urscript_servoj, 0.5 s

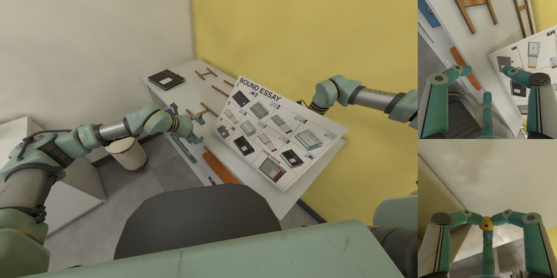R joints 100 70 -114 94 -114 90 -64, 457 -475 845, 0 0 -100, -50 -87 0, 17, tips 0 -18 131, 14 8 130, -13 8 130. L joints 71 31 -80 114 -144 67 12, 524 -23 881, 40 -57 -72, 42 -59 69, 64, tips 0 40 146, 35 -20 147, -35 -20 147. Torso joints 311. Base. Head -8 51. Camera 101 -13 1340, 62 -9 -78, -14 -99 0
servoj([1.7529, 1.2166, -1.9877, 1.6321, -1.9909, 1.5721, -1.1157]) # right
rq_move(225) # right
set_thumb([0.000, -0.018, 0.131]) # right
set_index([0.014, 0.008, 0.130]) # right
set_middle([-0.013, 0.008, 0.130]) # right
servoj([1.2349, 0.5450, -1.4003, 1.9860, -2.5202, 1.1651, 0.2173]) # left
rq_move(140) # left
set_thumb([0.000, 0.040, 0.146]) # left
set_index([0.035, -0.020, 0.147]) # left
set_middle([-0.035, -0.020, 0.147]) # left
set_torso([0.311])
set_base([0.000, 0.000, 0.0000])
set_head([-0.1409, 0.8887])

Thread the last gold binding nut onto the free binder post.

servoj([1.9417, 1.2093, -2.0378, 1.5978, -1.9862, 1.7462, -1.2351]) # right
rq_move(251) # right
set_thumb([0.000, -0.005, 0.123]) # right
set_index([-0.001, -0.001, 0.119]) # right
set_middle([0.001, -0.004, 0.118]) # right
set_thumb([0.000, 0.040, 0.147]) # left
set_base([0.000, 0.000, -0.0001])
